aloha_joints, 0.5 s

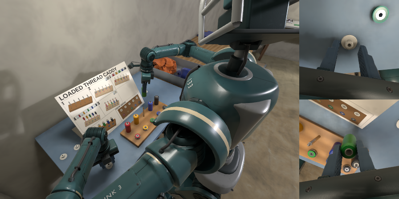R joints 82 34 -80 110 82 -92 36, 426 -84 154, 8 8 -99, 64 -77 -1, 27. L joints 76 78 -100 127 73 -73 32, 321 314 33, 0 0 -100, -35 -93 0, 35. Torso joints 401. Base. Camera 13 424 656, 44 -60 -67, -81 -59 0
[1.329, 1.360, -1.745, 2.225, 1.272, -1.281, 0.551, 0.32, 1.432, 0.587, -1.391, 1.927, 1.438, -1.611, 0.622, 0.24, 0.401, 0.000, 0.000, 0.000]

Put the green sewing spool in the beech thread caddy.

[1.327, 1.358, -1.746, 2.225, 1.269, -1.280, 0.553, 0.32, 1.475, 0.333, -1.407, 1.919, 1.441, -1.671, 1.120, 0.15, 0.402, 0.000, 0.000, 0.000]
